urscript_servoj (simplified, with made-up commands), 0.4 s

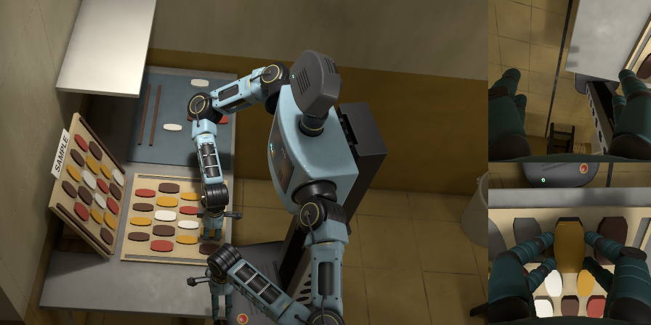R joints 50 19 -96 107 48 -84 14, 287 3 41, 0 0 -100, 22 98 0, 33, tips 18 -25 131, 19 24 131, -19 25 131, -19 -25 131. L joints 35 80 -55 136 -110 83 -35, 322 272 171, 0 0 -100, 0 -100 0, 112, tips 19 66 131, 19 -66 131, -19 -66 131, -19 66 131. Torso joints 800. Base. Camera 524 830 1628, -20 -55 -81, -97 20 11
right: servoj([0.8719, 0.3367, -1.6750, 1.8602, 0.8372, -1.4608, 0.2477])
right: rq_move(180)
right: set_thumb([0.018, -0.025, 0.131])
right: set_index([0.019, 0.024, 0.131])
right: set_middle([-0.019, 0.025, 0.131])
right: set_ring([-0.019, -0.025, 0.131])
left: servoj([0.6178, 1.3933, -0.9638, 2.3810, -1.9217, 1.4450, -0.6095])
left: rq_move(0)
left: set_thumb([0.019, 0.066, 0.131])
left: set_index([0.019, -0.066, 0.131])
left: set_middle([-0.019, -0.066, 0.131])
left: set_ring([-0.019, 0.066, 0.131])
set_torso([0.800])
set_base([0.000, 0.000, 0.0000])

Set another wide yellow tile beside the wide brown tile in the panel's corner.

right: servoj([0.8511, 0.3329, -1.6867, 1.8310, 0.8159, -1.4366, 0.2563])
right: rq_move(214)
right: set_thumb([0.018, -0.020, 0.130])
right: set_index([0.019, 0.017, 0.129])
right: set_middle([-0.019, 0.017, 0.129])
right: set_ring([-0.019, -0.016, 0.129])
set_base([0.000, 0.000, -0.0001])
